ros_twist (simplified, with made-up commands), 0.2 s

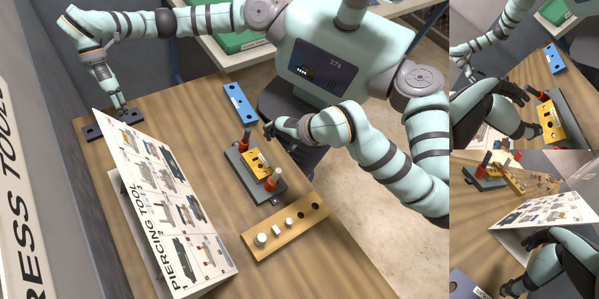R 533 -392 147, 0 1 -100, 38 93 1, 68, tips 12 -1 105, 20 79 105, 5 79 106. L 378 34 182, 1 0 -100, 9 100 0, 41, tips 12 -13 105, 20 -66 105, 5 -66 106. Base. Camera 793 112 741, -47 -26 -85, -60 80 9

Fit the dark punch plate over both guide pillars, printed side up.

right_twist: {linear: {x: 0.023, y: -0.152, z: -0.176}, angular: {x: 0.01, y: 0.01, z: 0.05}}
right_gripper: {position: 0.068}
right_thumb: {thumb_x: 0.000, thumb_y: 0.000, thumb_z: 0.000}
right_index: {index_x: 0.000, index_y: 0.000, index_z: 0.000}
right_middle: {middle_x: 0.000, middle_y: 0.000, middle_z: 0.000}
left_twist: {linear: {x: 0.000, y: 0.000, z: 0.000}, angular: {x: 0.00, y: 0.00, z: 0.00}}
left_gripper: {position: 0.041}
left_thumb: {thumb_x: 0.000, thumb_y: 0.000, thumb_z: 0.000}
left_index: {index_x: 0.000, index_y: 0.000, index_z: 0.000}
left_middle: {middle_x: 0.000, middle_y: 0.000, middle_z: 0.000}
cmd_vel: {linear: {x: 0.000, y: 0.000}, angular: {z: 0.00}}
